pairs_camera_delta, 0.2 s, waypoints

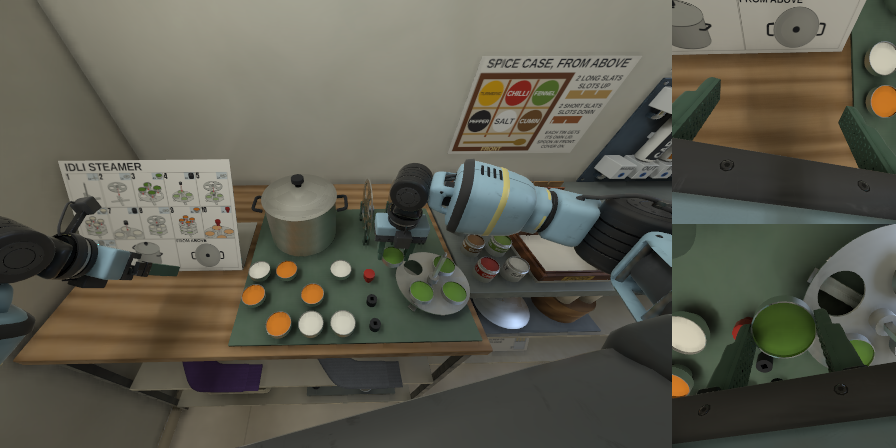R 143 77 601, 0 71 71, 100 4 -3, 54. L -390 85 495, 12 26 96, 97 16 -17, 110. Base. Head -12 45. Camera 572, 0 -71 -71

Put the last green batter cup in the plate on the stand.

R: position x=+45 y=+5 z=+2 rotation rx=+0.0 ry=-2.1 rz=-2.1 grip=-10 | L: position x=+0 y=+0 z=-1 rotation rx=+0.0 ry=-0.1 rz=+0.0 | base forward=+0 left=+0 turn_left=+0.0 | head pan=+0.0 tilt=-0.1
